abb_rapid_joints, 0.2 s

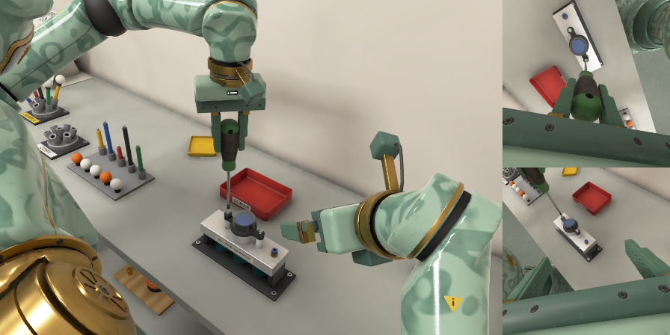R joints 38 66 1 124 -102 100 -52, 418 -259 270, 29 69 -66, 92 -39 0, 110. L joints 124 7 -91 88 -103 114 -76, 428 -28 284, 1 0 -100, -87 50 0, 32. Torso joints 299. Base. Camera 80 -455 614, 57 60 -57, 75 -66 5
T_ROB_R: MoveAbsJ [38.3,65.5,0.7,124.0,-102.1,100.2,-51.7], vmax, fine, tool0;
T_ROB_R: g_MoveTo 109.6;
T_ROB_L: MoveAbsJ [124.4,7.2,-90.8,88.1,-102.8,114.3,-76.1], vmax, fine, tool0;
T_ROB_L: g_MoveTo 31.5;
Set_torso [299.4];
Set_base [0.0,0.0,0.0];

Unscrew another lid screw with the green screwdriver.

T_ROB_R: MoveAbsJ [38.2,65.6,0.8,124.1,-102.1,100.2,-51.7], vmax, fine, tool0;
T_ROB_R: g_MoveTo 110.0;
T_ROB_L: MoveAbsJ [125.7,7.5,-92.2,88.6,-100.6,112.4,-103.5], vmax, fine, tool0;
T_ROB_L: g_MoveTo 0.2;
Set_base [0.1,-0.2,0.0];
